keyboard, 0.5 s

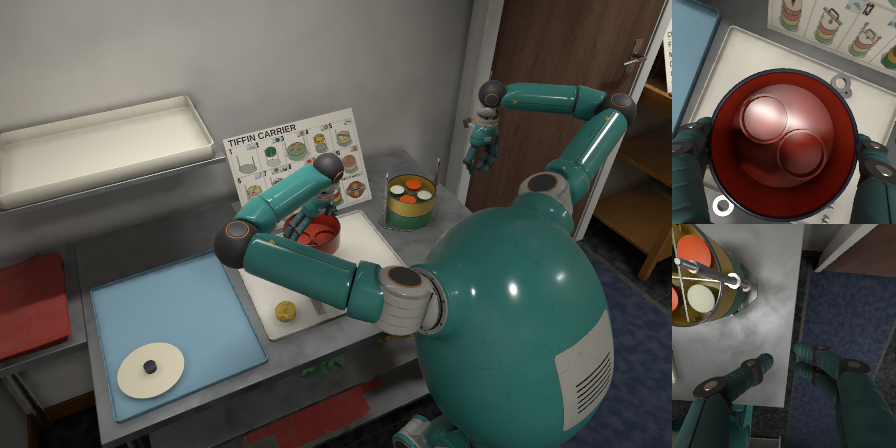R 407 864 1262, 0 100 -1, 83 1 55, 22, tips 0 -20 145, 12 19 147, -12 19 147. L -75 893 1032, -21 95 21, 71 0 70, 126, tips 0 82 141, 12 -80 142, -12 -81 142. Base. Camera 1844, -1 65 76, 100 1 0

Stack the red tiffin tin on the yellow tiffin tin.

R> x1 L> d31 r7 w33 e3
